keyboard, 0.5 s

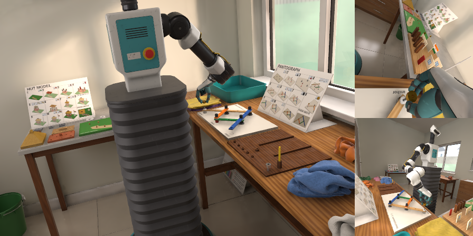R 99 539 1763, 0 100 1, -96 0 27, 18, tips 15 30 124, 23 63 125, 6 63 125, -10 43 56, -22 42 51. Base. Camera 634, -4 34 94, 99 12 0

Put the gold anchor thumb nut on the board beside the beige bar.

> a2 f24 w4 k2 j1 x15
